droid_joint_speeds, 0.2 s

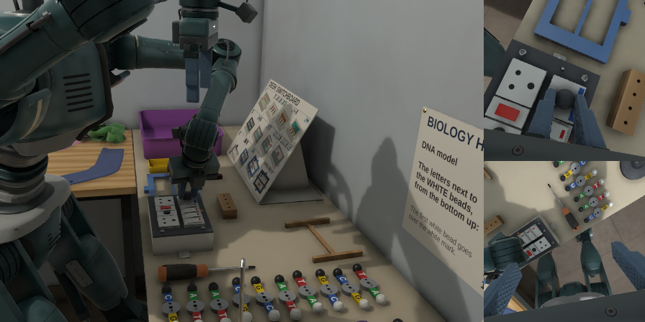R joints 120 25 -86 106 -59 98 -96, 349 -50 389, 0 0 -100, 0 -100 0, 110. L joints 88 27 -116 118 -90 92 -148, 279 169 80, -24 43 -87, 87 49 0, 22. Torso joints 408. Base. Camera 500 -862 562, -8 93 -35, 99 10 4

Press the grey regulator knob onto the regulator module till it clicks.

[0.00, 0.00, 0.00, -0.01, 0.00, 0.00, 0.00, 0.00, -0.05, -0.02, -0.03, -0.04, -0.06, -0.03, -0.01, 0.90, 0.000, 0.000, 0.000, 0.00]
